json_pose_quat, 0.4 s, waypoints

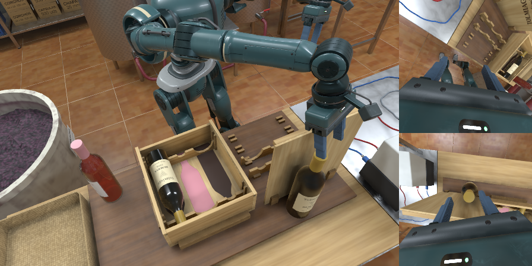R 684 -197 366, 27 0 -96, -5 -100 -1, 60. L 412 193 318, 10 -35 -93, 1 -94 35, 81. Base. Camera 766 -635 876, -50 40 -77, 71 70 -9
{"right": {"position": [0.684, -0.197, 0.366], "rotation": [0.003, -0.990, 0.026, -0.136], "gripper": 0.060}, "left": {"position": [0.412, 0.193, 0.318], "rotation": [0.177, 0.983, 0.013, 0.048], "gripper": 0.081}, "base": [0.000, 0.000, 0.000]}

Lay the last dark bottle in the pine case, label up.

{"right": {"position": [0.683, -0.203, 0.297], "rotation": [-0.001, -0.990, 0.025, -0.142]}, "left": {"position": [0.412, 0.194, 0.318]}}
